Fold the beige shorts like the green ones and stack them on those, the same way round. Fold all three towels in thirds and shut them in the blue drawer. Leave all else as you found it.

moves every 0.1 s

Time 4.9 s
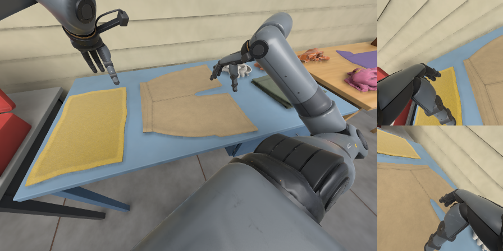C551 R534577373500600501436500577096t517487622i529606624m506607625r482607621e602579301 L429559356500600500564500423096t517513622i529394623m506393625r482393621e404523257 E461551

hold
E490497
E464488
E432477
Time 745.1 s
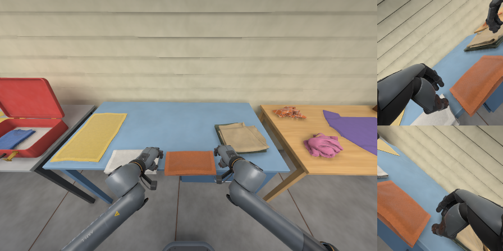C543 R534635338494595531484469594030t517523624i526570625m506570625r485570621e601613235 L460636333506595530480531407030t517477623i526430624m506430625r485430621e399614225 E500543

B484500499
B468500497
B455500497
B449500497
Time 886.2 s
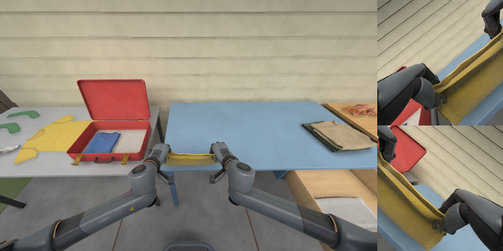C543 R527634344491590543482456588005t517530625i524550625m506552625r487548621e612599252 L471636342506590544486544412006t516469624i524447626m506446625r487453621e391607248 E500543

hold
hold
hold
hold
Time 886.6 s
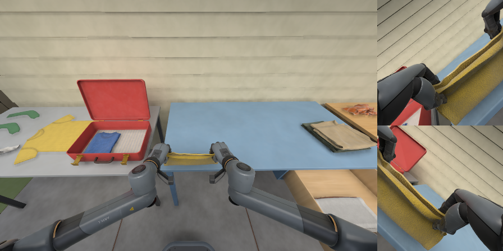C543 R527634344491590543482456588005t517530625i524550625m506552625r487548621e612599252 L471636342506590544486544412006t516469624i524447626m506446625r487453621e391607248 E500543

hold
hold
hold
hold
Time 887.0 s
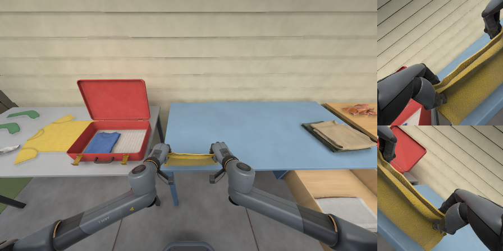C543 R527634344491590543482456588005t517530625i524550625m506552625r487548621e612599252 L471636342506590544486544412006t516469624i524447626m506446625r487453621e391607248 E500543

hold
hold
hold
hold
B500500499
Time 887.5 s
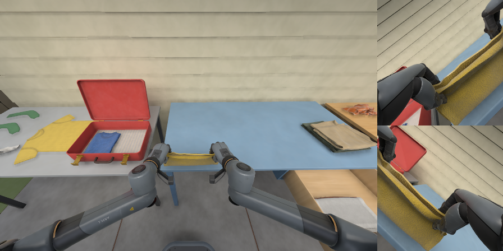C543 R527634344491590543482456588005t517530625i524550625m506552625r487548621e612599252 L471636342506590544486544412006t516469624i524447626m506446625r487453621e391607248 E500543

B500500494
B500500488
B500500480
B500500474
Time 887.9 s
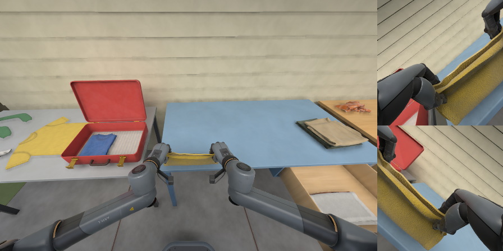C543 R527634344491590543482456588005t516529625i524550625m506552625r487548621e612599253 L471636342506590544486544412006t516469624i524447626m506446625r487453621e391607246 E500543

R502501500499501500500 B500500468
B500500462
L500500500 B500500457
B500500451
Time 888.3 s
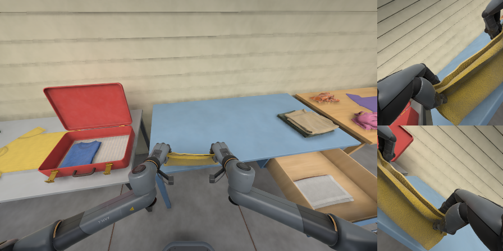C543 R527634344491590542482457588005t516529625i524550625m506552625r487548621e612599254 L471636342506590544486544412006t517469624i524447626m506446625r487453620e390607246 E500543

R502500500t505538485 L501500500 B500500447
B500500442
B500500437
B500500432
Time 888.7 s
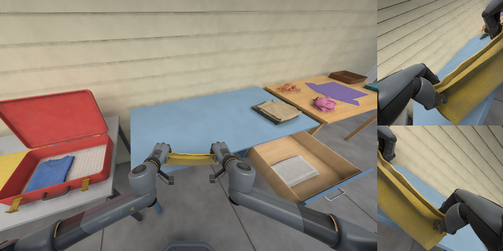C543 R528634344491590542482457588005t515529625i524550625m506552625r487549621e611599255 L471636342506590544486544411006t517469624i524447626m506446625r487454620e390607245 E500543

B500500428
B500500425
R502500500 Lt503466486 B500500423
B500500420
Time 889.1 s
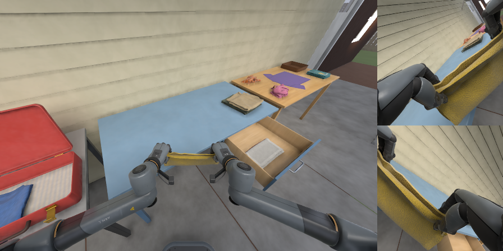C543 R528634344491590542482457588005t514529625i524550625m506553625r487549621e611599256 L471636342506590544486544411006t518469624i524447626m506447625r488454620e390607244 E500543

L500501500 B500500417
Lr500502499 B500500415
L500500500 B500500415
B500500414
